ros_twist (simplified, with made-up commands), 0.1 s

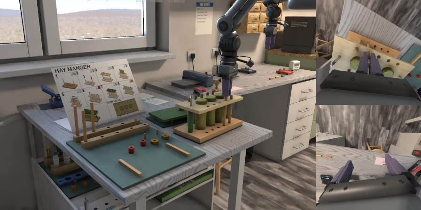R 254 -299 1042, 0 0 -100, 0 100 0, 94. L 197 532 924, -1 0 -100, 2 100 0, 11. Base. Camera -253 1688 1253, 55 -78 -30, -82 -57 0

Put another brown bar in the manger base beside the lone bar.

right_twist: {linear: {x: 0.000, y: 0.000, z: 0.000}, angular: {x: 0.00, y: 0.00, z: 0.00}}
right_gripper: {position: 0.094}
left_twist: {linear: {x: 0.001, y: 0.002, z: -0.046}, angular: {x: 0.00, y: 0.00, z: 0.00}}
left_gripper: {position: 0.000}
cmd_vel: {linear: {x: 0.000, y: 0.000}, angular: {z: 0.00}}
